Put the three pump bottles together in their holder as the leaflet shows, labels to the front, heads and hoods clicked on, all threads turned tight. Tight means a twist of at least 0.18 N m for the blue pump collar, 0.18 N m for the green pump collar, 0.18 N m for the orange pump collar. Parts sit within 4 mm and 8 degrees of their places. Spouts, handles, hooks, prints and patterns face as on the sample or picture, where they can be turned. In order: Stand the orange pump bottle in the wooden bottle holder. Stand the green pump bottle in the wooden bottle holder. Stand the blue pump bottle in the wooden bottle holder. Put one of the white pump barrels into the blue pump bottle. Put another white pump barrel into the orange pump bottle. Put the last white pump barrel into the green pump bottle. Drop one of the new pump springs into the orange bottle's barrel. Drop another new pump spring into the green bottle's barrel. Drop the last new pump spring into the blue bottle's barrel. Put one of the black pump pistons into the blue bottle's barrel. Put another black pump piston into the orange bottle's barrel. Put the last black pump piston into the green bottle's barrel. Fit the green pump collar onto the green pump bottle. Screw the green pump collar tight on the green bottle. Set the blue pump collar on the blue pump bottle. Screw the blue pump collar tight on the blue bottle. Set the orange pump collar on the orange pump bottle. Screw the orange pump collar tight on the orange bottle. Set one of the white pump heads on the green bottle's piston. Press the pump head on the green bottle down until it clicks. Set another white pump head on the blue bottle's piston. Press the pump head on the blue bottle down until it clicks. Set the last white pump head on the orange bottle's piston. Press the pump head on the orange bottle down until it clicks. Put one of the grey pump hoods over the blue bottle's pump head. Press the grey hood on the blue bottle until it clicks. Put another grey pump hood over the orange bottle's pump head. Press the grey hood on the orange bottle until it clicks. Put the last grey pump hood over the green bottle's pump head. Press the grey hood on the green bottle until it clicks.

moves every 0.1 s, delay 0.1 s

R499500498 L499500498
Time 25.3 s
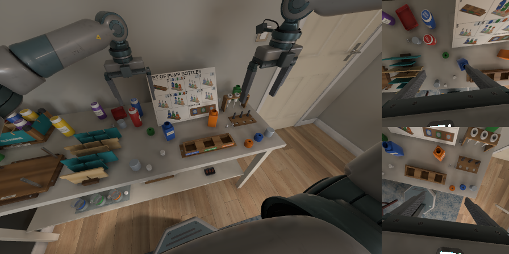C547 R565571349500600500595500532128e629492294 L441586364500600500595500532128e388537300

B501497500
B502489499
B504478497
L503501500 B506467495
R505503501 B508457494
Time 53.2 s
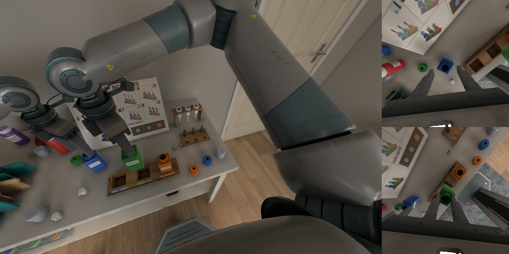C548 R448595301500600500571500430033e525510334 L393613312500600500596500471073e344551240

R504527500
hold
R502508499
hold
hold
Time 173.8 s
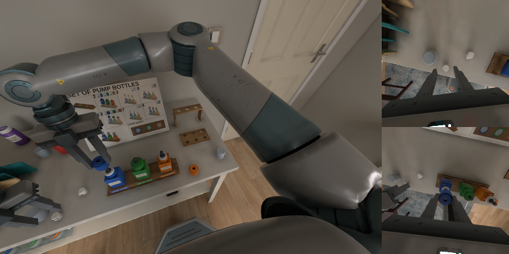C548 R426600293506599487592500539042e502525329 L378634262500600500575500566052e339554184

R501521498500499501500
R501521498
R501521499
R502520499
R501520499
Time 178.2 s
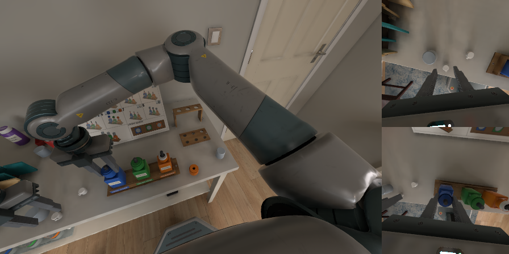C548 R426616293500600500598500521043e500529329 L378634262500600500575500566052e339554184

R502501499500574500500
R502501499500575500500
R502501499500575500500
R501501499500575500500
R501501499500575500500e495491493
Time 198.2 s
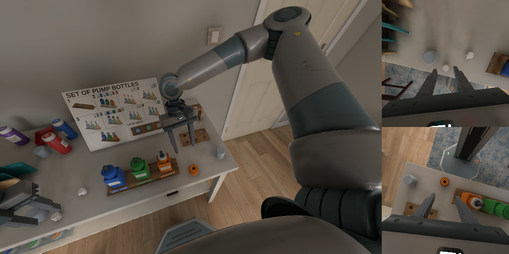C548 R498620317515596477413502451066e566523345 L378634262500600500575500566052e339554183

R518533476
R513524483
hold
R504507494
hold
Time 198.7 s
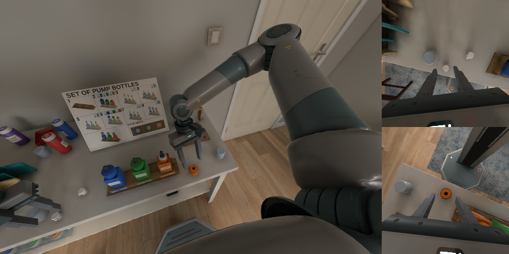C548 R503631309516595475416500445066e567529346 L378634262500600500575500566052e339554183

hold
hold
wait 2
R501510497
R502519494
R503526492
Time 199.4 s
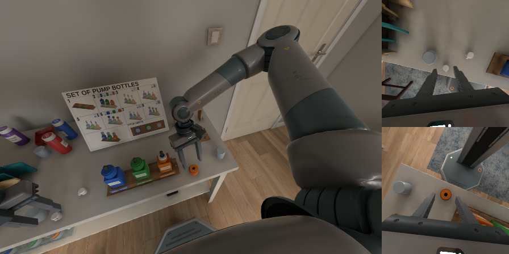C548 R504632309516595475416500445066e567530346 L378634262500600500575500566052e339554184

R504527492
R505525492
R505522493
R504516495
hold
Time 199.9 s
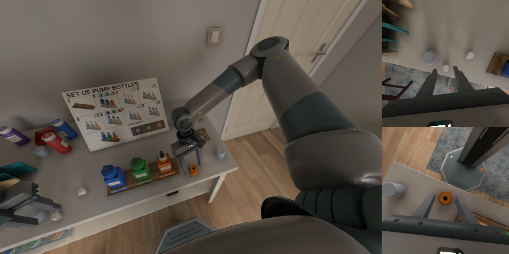C548 R505642306516595475416500445066e565536348 L378634262500600500575500566052e339554184

hold
R501502498
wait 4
R501502498
hold
hold
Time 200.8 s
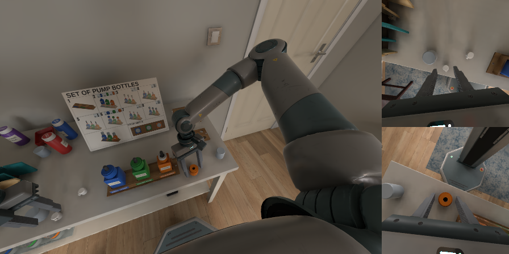C548 R505643306516595475416500445066e565538348 L378634262500600500575500566052e339554184

hold
hold
R501501499500500500471
hold
hold
hold
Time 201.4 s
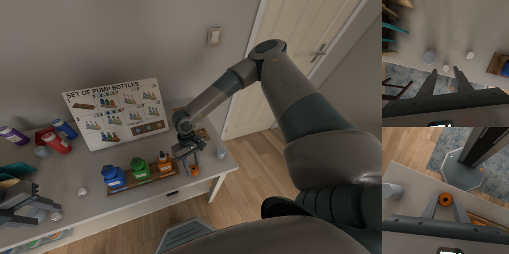C548 R505643306516595475416500445042e565538348 L378634262500600500575500566052e339554184

R501496499
R501487499501498500500
R502472497501494500500e499481497
R505455495501488501500
R505441493501483501500
R502432491501480500500
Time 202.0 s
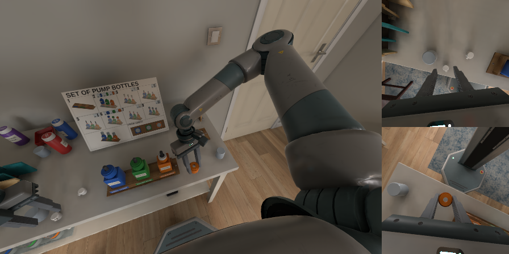C548 R506634305517596477420500439042e565532347 L378634262500600500575500566052e339554183

R495429489501479500500
R486428489500479500500e482458487
R475431491500480500500
R463435493499480499500
R453441496499481499500
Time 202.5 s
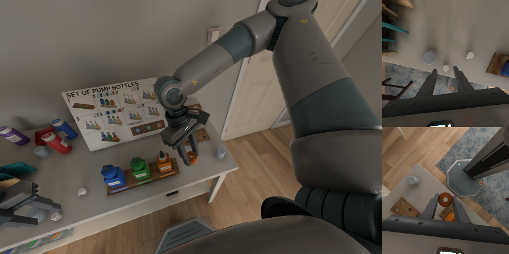C548 R501607302522596484440500420042e562513342 L378634262500600500575500566052e339554184

R445448501499482499500
R439457506499483499500
R436466511499484499500
R441479514500486500500
R452495516500489500500
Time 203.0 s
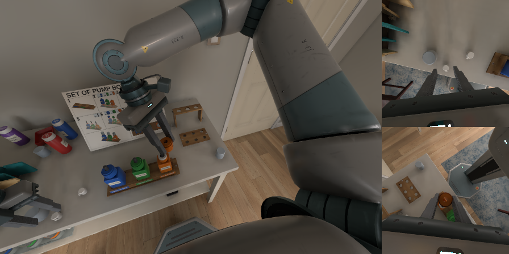C548 R479588305527595488460500408042e543504336 L378634262500600500575500566052e339554184

R471511514500491500500
R491525509500493500500e484525508
R507532504e496525511
R514532499e503523511
R514526497500499501500
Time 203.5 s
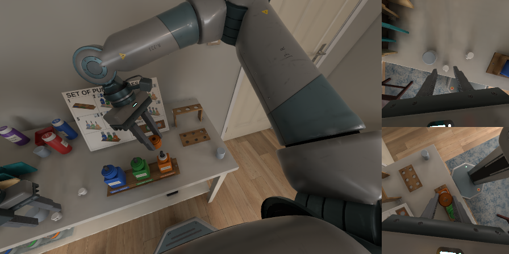C548 R472595309529595491470500404042e532509337 L378634262500600500575500566052e339554184

hold
hold
hold
hold
hold
hold
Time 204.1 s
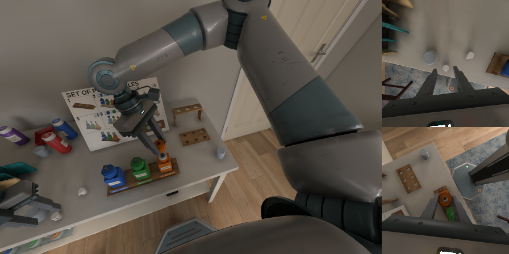C548 R474599309529595491471500404042e533511338 L378634262500600500575500566052e339554184

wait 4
R501506498
R501511499
R501517499
R501519499
R501521499
R501521498
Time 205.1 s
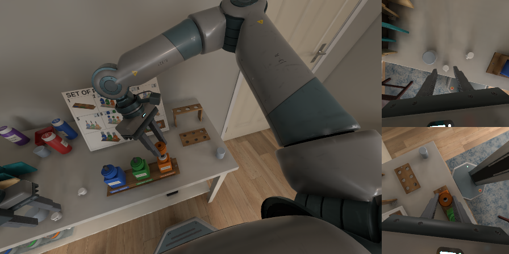C548 R474603309529595491471500404042e533513338 L378634262500600500575500566052e339554184

R501521498
R501521498
R501521498
R501520499
R501518499
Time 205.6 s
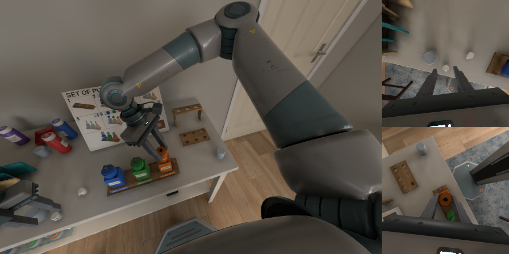C548 R474610308529595491471500404042e531518340 L378634262500600500575500566052e339554184

R501515499
hold
hold
hold
R501502498501500500512
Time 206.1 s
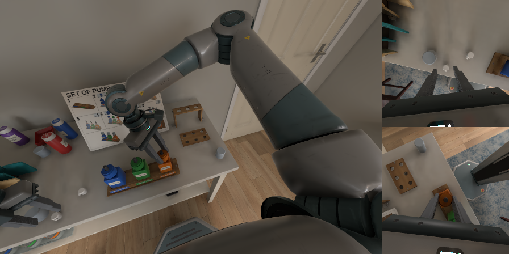C548 R474615309529595491471500404042e530521341 L378634262500600500575500566052e339554184

hold
hold
hold
R501500499500500501500
R500500499501500503500
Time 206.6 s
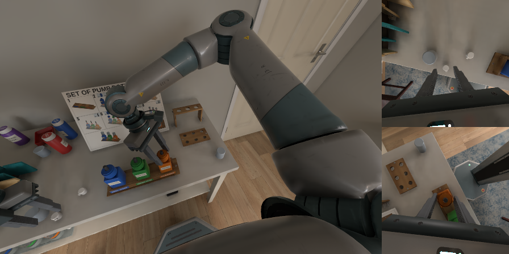C548 R474616308529595492471501404054e530521341 L378634262500600500575500566052e339554184

R500500499502500507500
R499499499503500511500
R499499500504500515500
R499500500505500517500
R499501499505500517500e530502507
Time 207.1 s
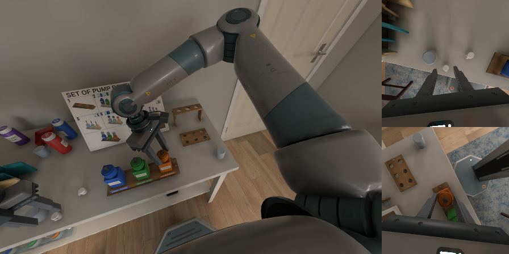C548 R473616309517598495471500404054e537520342 L378634262500600500575500566052e339554184

R499502499504500515500
R499502498503498511500
R500502498501488507500
R500501498500476504500
R501501498500460502500
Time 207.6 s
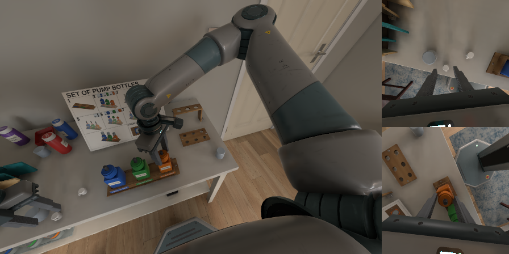C548 R473616309502600500474500404054e543519343 L378634262500600500575500566052e339554184

R501501499500448501500
R501501499500440500500e502517505
R501500499500437500500
R501500499500436500500
R501500498500435500500
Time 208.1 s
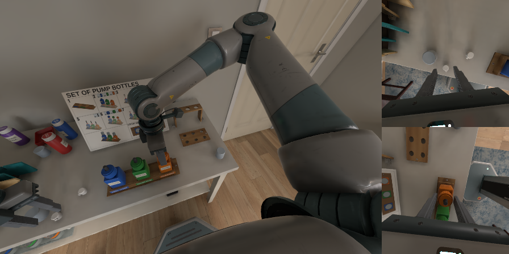C548 R473616309500600500538500408054e545522344 L378634262500600500575500566052e339554184

R501501498500435500500e503517505
R501501498500434500500
R501501499500435500500
R501501499500435500500e503515504
R501500499500435500500
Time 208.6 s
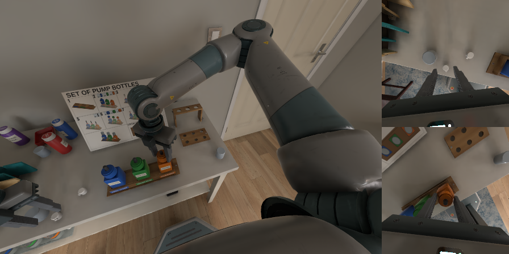C548 R473616309500600500595500470054e545526345 L378634262500600500575500566052e339554184

R501500499500436500500
R501500498500442500500
R501501498500452500500e502512503
R501501498500468500500
R501501498500482500500
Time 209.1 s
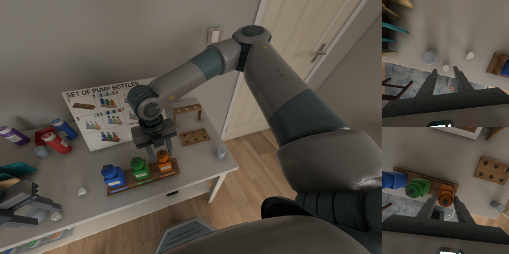C548 R473616309500600500587500548054e546529346 L378634262500600500575500566052e339554184

hold
R501500499
hold
hold
R501500499500500501484
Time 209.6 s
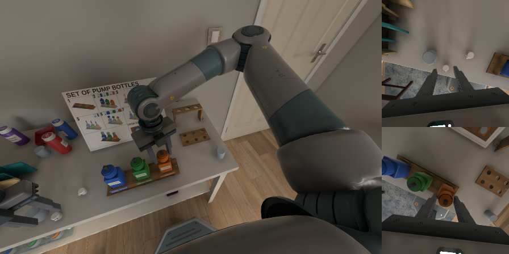C548 R473616309500600500579500562054e546529346 L378634262500600500575500566052e339554184

hold
hold
hold
R500501498501502500495
R500501498501513500500
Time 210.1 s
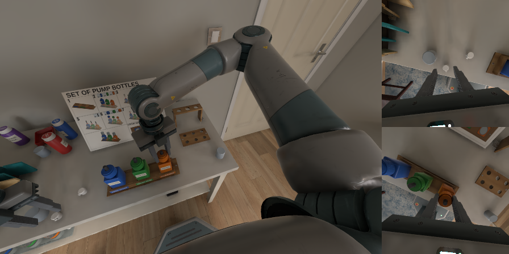C548 R473616309500600500579500562042e546529346 L378634262500600500575500566052e339554184

R500501498500528500500
R501501498500546500500
R501501498500559501500e501501500
R501501498500567501500
R501501498500571501500
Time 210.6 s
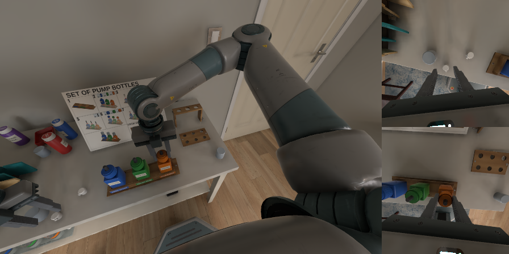C548 R473616309500600500598500518042e545528346 L378634262500600500575500566052e339554184

R500501499500573500500e500499500
R500501499500574500500
R500501499500574500500
R501501498500574500500e500498499
R501501498500574501500
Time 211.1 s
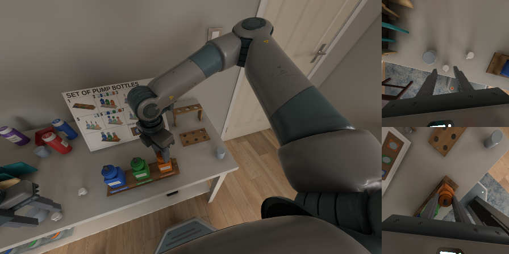C548 R473617309501600500570499428042e545525345 L378634262500600500575500566052e339554184

R501501498500574501500
R501501498500574500500e500497499
R501501498500574500500
R500501498500574500500
R500501498500574500500
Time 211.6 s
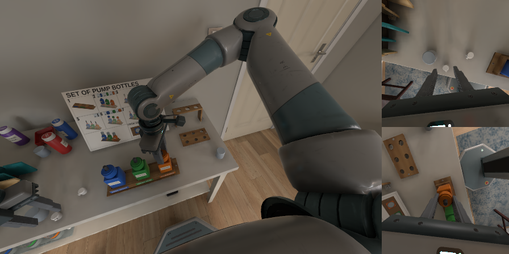C548 R473616309500600500469500405042e544519343 L378634262500600500575500566052e339554184

R500501498500574500500e500497500
R501501498500574500500
R501501498500574501500e499495498
R501501498500574501500
R501501498500574501500e498495498
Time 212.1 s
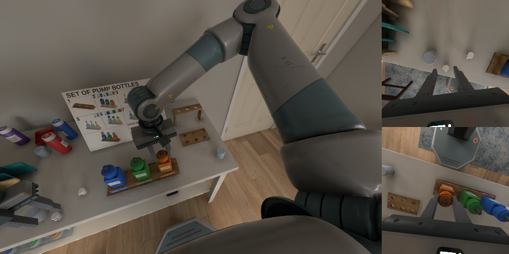C548 R473617309500600500403500474042e543514341 L378634262500600500575500566052e339554184

R500501498499572500500
R500501498499565500500
R500501499500554500500
R500501499500537501500e500501500
hold
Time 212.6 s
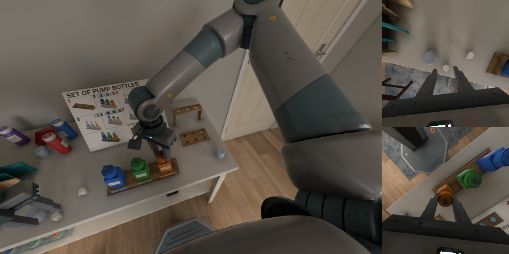C548 R473617309500600500413500549042e542511339 L378634262500600500575500566052e339554184

hold
R501501498
hold
hold
R501501498500500500512
hold
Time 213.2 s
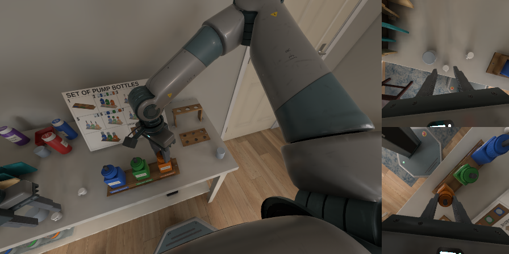C548 R473617309500600500419500559042e541509338 L378634262500600500575500566052e339554184

hold
hold
R501500499500498500500
R501500499500487500500
R501500499500474500500
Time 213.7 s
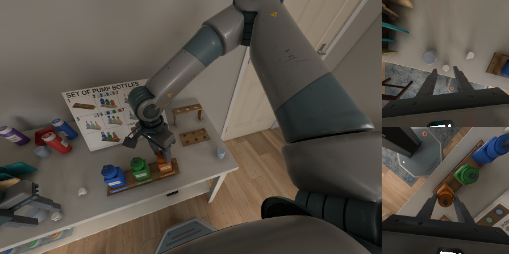C548 R473617309500600500419500558054e541509338 L378634262500600500575500566052e339554184

R501501498500457500500
R501501498500444500500
R501501498500435500500e505523510
R501500499500431501500
R501501499500429501500
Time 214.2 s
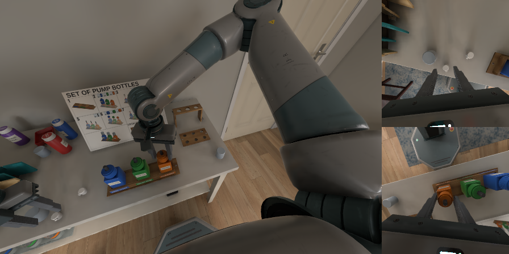C548 R473617309501600500400501498054e542513340 L378634262500600500575500566052e339554184

R501501499500429500500e505522509
R501501499500429500500
R501501498500429500500
R500500498500429500500e503520507
R501501498500428500500
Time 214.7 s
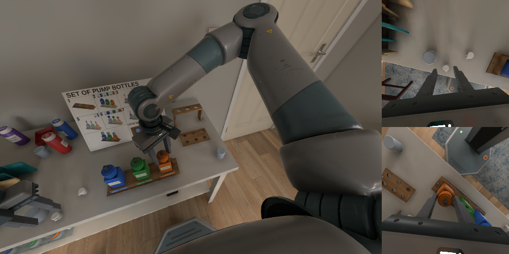C548 R473617309500600500443500418054e544518343 L378634262500600500575500566052e339554184

R501500499500428500500
R501500499500428500500e504519506
R501501499500429500500
R501501498500429500500
R501501498500429500500e503516505
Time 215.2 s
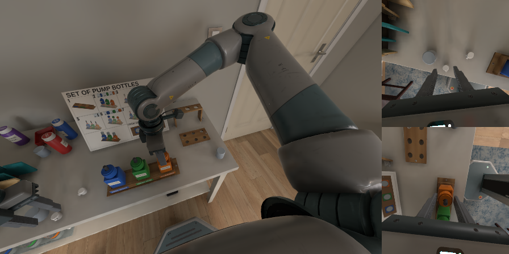C548 R473617309500600500535500406054e544522344 L378634262500600500575500566052e339554184

R501500498500429500500
R501500499500429500500
R501501499500429500500
R501501499500429500500e505516505
R501501499500429500500
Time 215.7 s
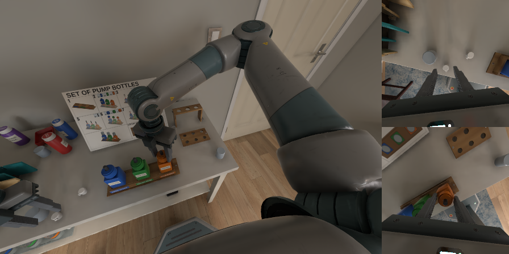C548 R473617309500600500597500474054e545526345 L378634262500600500575500566052e339554184

R501500498500428500500
R501500498500430500500
R501500498500437500500e502515503
R501501499500448500500
R501501498500465500500
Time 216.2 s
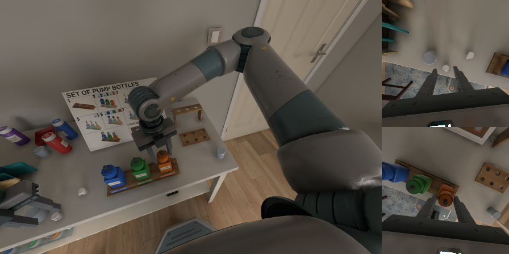C548 R473617309500600500579500561054e546530346 L378634262500600500575500566052e339554184

R500501498500480500500
hold
hold
hold
hold
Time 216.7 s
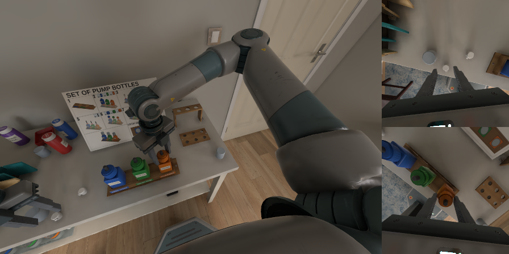C548 R472617309500600500562500578054e546531346 L378634262500600500575500566052e339554184

R501500499500501500484
hold
hold
hold
R501500498500502500500
R501500498500512500495
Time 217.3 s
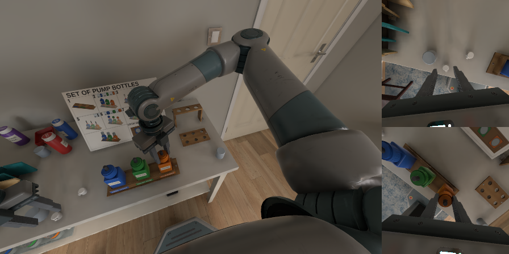C548 R473617309500600500563500578042e546531346 L378634262500600500575500566052e339554184

R501501498500526500500
R501501498500543501500e502501500
R501501498500557501500
R501501498500565501500
R501501498500569500500
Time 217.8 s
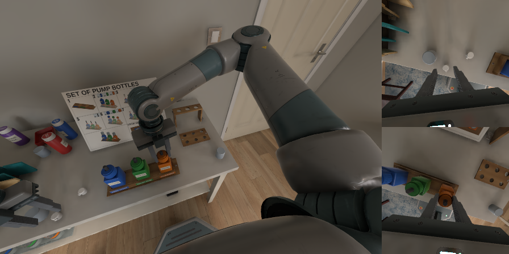C548 R473617309500600500591500541042e545529346 L378634262500600500575500566052e339554184

R501501498500570500500e500500500
R500501498500571500500
R501501498500571500500
R501501498500572500500e501499500
R501501498500572501500
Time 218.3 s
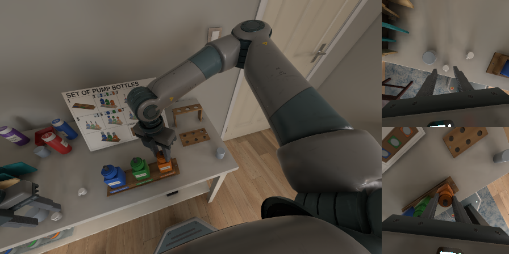C548 R473617309501600501587500451042e545526345 L378634262500600500575500566052e339554184

R501501498500572501500
R501501498500571501500e502498500
R501501498500571501500
R500501498500571500500
R500501498500571500500e500498500
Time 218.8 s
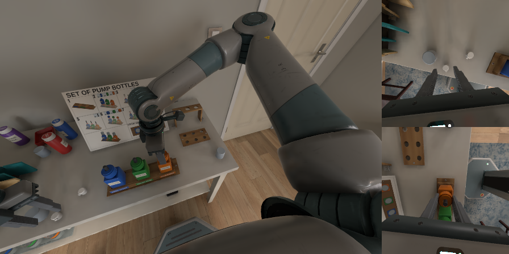C548 R473617309500600500500500400042e544522344 L378634262500600500575500566052e339554184

R500501498499571500500
R500501498500572501500
R500501498500572501500e500496499
R500501498500572501500
R500501498500571501500
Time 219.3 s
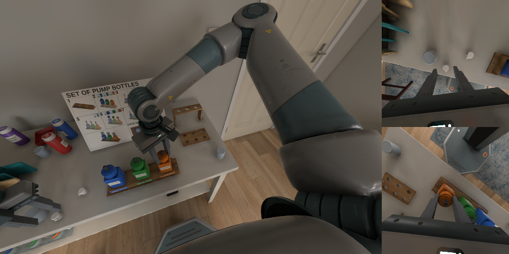C548 R473617309501600500418501442042e543517342 L378634262500600500575500566052e339554184

R500501499500571501500
R500501499500571501500e500497499
R501500499500570501500
R501500499500563501500
R501500498500553500500
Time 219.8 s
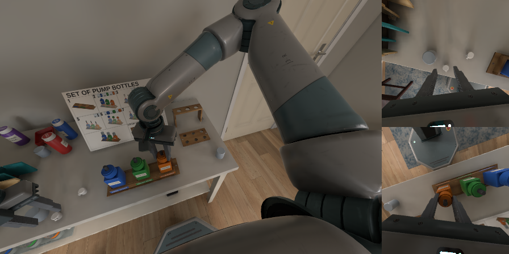C548 R473617309500600500405500531042e542512340 L378634262500600500575500566052e339554184

R501501498500535500500
hold
R500500498500508501500
hold
hold
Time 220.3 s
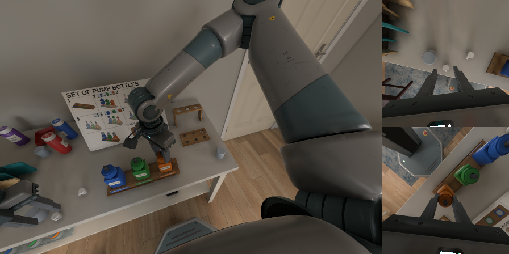C548 R473617309501600500419500558042e541511339 L378634262500600500575500566052e339554184

hold
R501500499500500501512
hold
R501501499500498500500
R501501498500488500500e502510505
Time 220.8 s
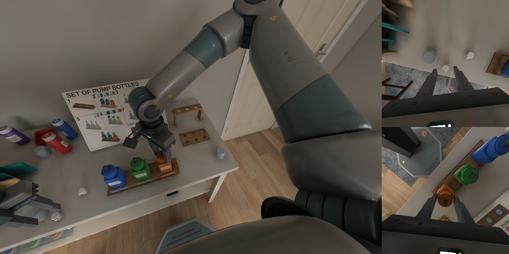C548 R473617309500600500419500559054e542511339 L378634262500600500575500566052e339554184

R501501498500474500500
R501501498500457500500
R501501499500443500500
R501501499500435500500e505522509
R501501499500431500500
